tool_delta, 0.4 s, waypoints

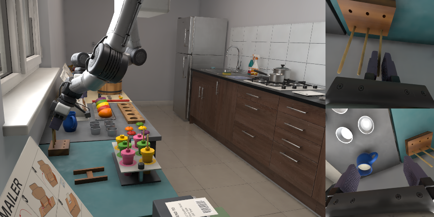R -391 278 1326, 3 99 -15, 12 -15 -98, 94. L -427 355 1072, -43 90 -10, 21 -1 -98, 13. Base. Camera 1262, 1 24 97, 100 -4 0

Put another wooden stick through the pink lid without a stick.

R500500500 L501500502501501500487 B500500500
